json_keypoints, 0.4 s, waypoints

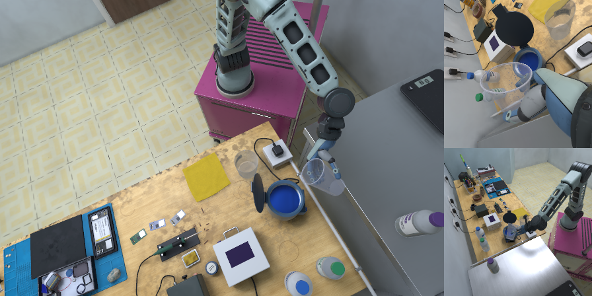R 724 399 218, 75 61 -27, 23 -62 -75, 55, tips 13 6 105, 18 75 105, 3 73 105, -11 68 102, -23 70 92. Camera 994 288 959, -33 -26 -91, -35 93 -14
{"arm": {"points": [634.0, 326.0, 250.3, 715.3, 421.8, 246.1, 732.5, 375.4, 189.7], "thumb": [12.8, 6.3, 104.7], "index": [17.6, 74.8, 105.4], "middle": [3.4, 73.0, 105.5], "ring": [-10.5, 68.3, 102.2], "little": [-23.1, 69.5, 92.0]}}

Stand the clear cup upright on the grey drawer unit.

{"arm": {"points": [598.4, 369.3, 276.7, 669.0, 465.1, 242.9, 695.5, 417.6, 217.1], "thumb": [13.5, 24.5, 102.8], "index": [16.8, 64.3, 105.5], "middle": [3.6, 66.5, 104.6], "ring": [-10.4, 67.0, 102.2]}}
